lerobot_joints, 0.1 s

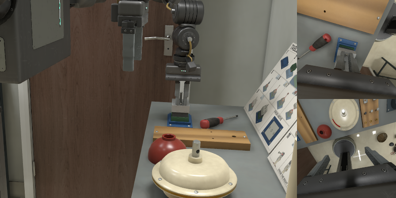R joints 123 22 -93 135 -74 28 -154, 363 -134 294, 0 0 -100, 0 -100 0, 110. L joints 97 41 -112 114 -72 -2 76, 466 283 85, 0 0 -100, -100 -7 0, 14. Torso joints 752. Base. Camera 475 -918 444, -9 95 -29, 99 11 4
{"right_j1.pos": 123.0, "right_j2.pos": 22.4, "right_j3.pos": -93.4, "right_j4.pos": 134.9, "right_j5.pos": -74.0, "right_j6.pos": 27.9, "right_j7.pos": -154.5, "right_grip.pos": 100, "left_j1.pos": 97.4, "left_j2.pos": 40.6, "left_j3.pos": -112.4, "left_j4.pos": 114.4, "left_j5.pos": -71.7, "left_j6.pos": -1.9, "left_j7.pos": 76.2, "left_grip.pos": 13, "t1.pos": 751.9, "forward.pos": 0.0, "left.pos": 0.0, "turn_left.pos": 0.0}

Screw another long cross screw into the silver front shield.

{"right_j1.pos": 122.7, "right_j2.pos": 22.4, "right_j3.pos": -93.5, "right_j4.pos": 135.0, "right_j5.pos": -73.9, "right_j6.pos": 27.5, "right_j7.pos": -154.3, "right_grip.pos": 100, "left_j1.pos": 97.9, "left_j2.pos": 40.5, "left_j3.pos": -113.7, "left_j4.pos": 114.3, "left_j5.pos": -70.7, "left_j6.pos": -1.9, "left_j7.pos": 105.6, "left_grip.pos": 13, "t1.pos": 754.4, "forward.pos": 0.0, "left.pos": 0.0, "turn_left.pos": 0.0}
